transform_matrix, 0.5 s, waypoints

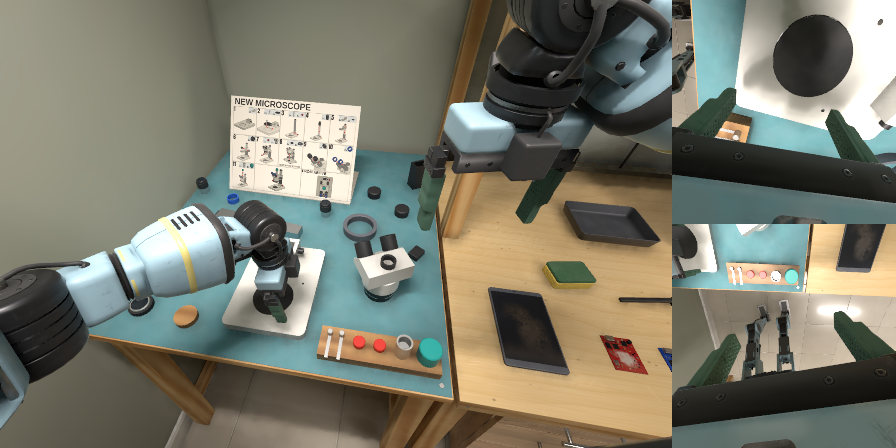R 386 -194 417, 0 0 -100, 0 -100 0, 110. L 536 61 75, -1 -11 -99, 99 -17 1, 105. Base. Head -6 43. Camera 138 -8 652, 72 -7 -69, -10 -100 0
right matrix: 1.000 0.000 0.003 0.386 0.000 -1.000 0.004 -0.194 0.003 -0.004 -1.000 0.417; gripper: 0.110
left matrix: 0.167 0.986 -0.007 0.536 0.980 -0.166 -0.108 0.061 -0.108 0.011 -0.994 0.075; gripper: 0.105
base: 0.000 0.000 0.000
head: -0.100 0.758

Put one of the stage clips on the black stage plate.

right matrix: 1.000 0.000 0.003 0.386 0.000 -1.000 0.004 -0.195 0.003 -0.004 -1.000 0.417
left matrix: -0.389 0.921 -0.028 0.521 0.910 0.379 -0.171 0.043 -0.146 -0.092 -0.985 0.075
